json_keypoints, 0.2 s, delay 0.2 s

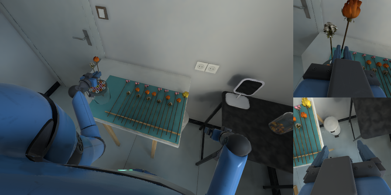R 459 -220 179, 53 0 -85, 0 -100 0, 94. L 571 570 223, 95 12 -28, 12 -99 0, 13. Base. Head 22 54. Camera 98 28 833, 54 22 -81, 37 -93 0
{"right": {"points": [395.3, -219.3, 280.8, 459.4, -162.8, 179.0, 458.9, -276.8, 179.3]}, "left": {"points": [456.9, 555.8, 256.5, 573.1, 554.0, 222.6, 569.1, 586.5, 222.8]}, "base": [0.0, 0.0, 0.000], "head": [0.383, 0.943]}

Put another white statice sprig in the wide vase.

{"right": {"points": [395.1, -219.4, 280.8, 459.2, -162.9, 179.1, 458.7, -276.9, 179.4]}, "left": {"points": [435.4, 537.2, 276.5, 545.0, 531.1, 224.5, 540.7, 568.6, 224.7]}, "base": [-0.2, 0.0, 0.000]}
